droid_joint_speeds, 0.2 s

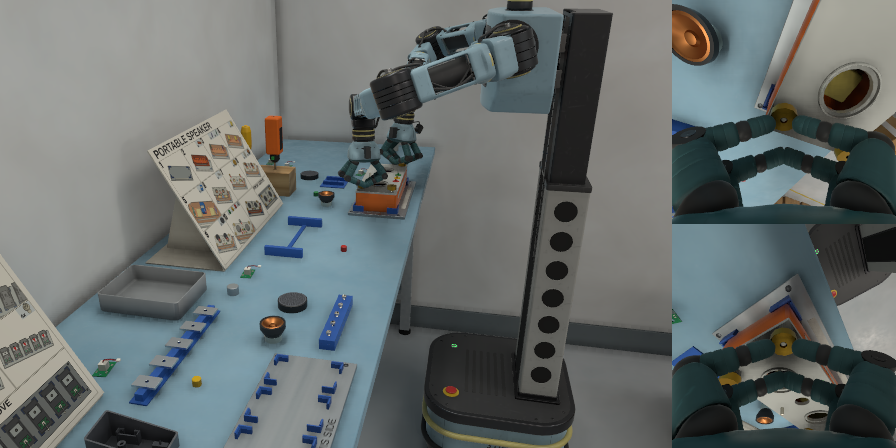R joints 78 43 -110 123 62 -66 -61, 345 -98 66, 7 10 -99, -85 53 -1, 13, tips 18 -15 107, 19 14 107, -19 4 107, -19 -5 107. L joints 73 34 -99 102 -108 83 -84, 408 124 65, -5 12 -99, -91 -41 -1, 13, tips 19 14 106, 19 -15 106, -19 -4 107, -19 5 106. Torso joints 755. Base. Camera 149 1610 597, 20 -90 -39, -98 -22 -1

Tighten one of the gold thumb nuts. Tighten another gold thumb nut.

[-0.27, 0.02, 0.27, 0.01, -0.24, -0.38, 1.88, 1.00, 0.000, 0.000, 0.000, 0.000, 0.000, 0.000, 0.000, 0.000, 0.000, 0.000, 0.000, 0.000, 0.00, 0.00, 0.00, 0.01, 0.00, 0.00, 0.00, 1.00, 0.000, 0.000, 0.000, 0.000, 0.000, 0.000, 0.000, 0.000, 0.000, 0.000, 0.000, 0.000, 0.000, 0.000, 0.000, 0.00]
